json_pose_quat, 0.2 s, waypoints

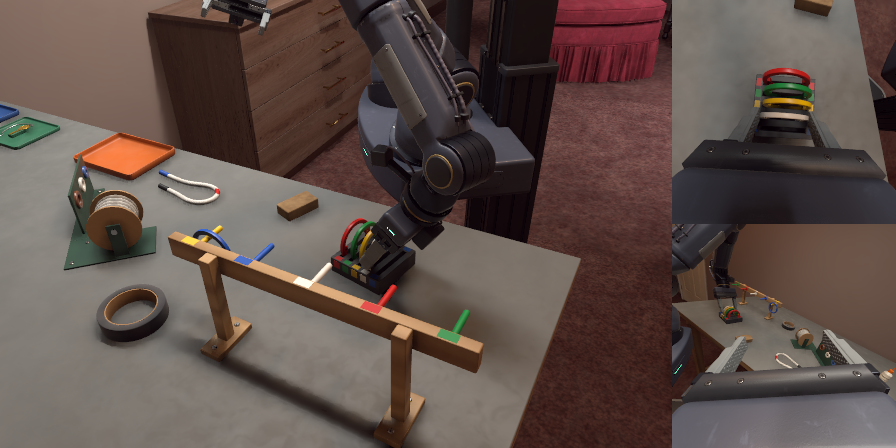R 430 -75 272, 12 99 -11, 93 -8 36, 110. L 208 461 49, 36 -39 -85, -74 -67 0, 69. Camera 322 1131 580, -5 -81 -58, -99 10 -6
{"right": {"position": [0.430, -0.075, 0.272], "rotation": [0.341, -0.457, -0.588, -0.574], "gripper": 0.110}, "left": {"position": [0.208, 0.461, 0.049], "rotation": [0.111, 0.879, -0.389, 0.252], "gripper": 0.069}}

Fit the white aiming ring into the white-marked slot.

{"right": {"position": [0.430, -0.076, 0.273], "rotation": [0.341, -0.456, -0.588, -0.575]}, "left": {"position": [0.208, 0.460, 0.048], "gripper": 0.081}}
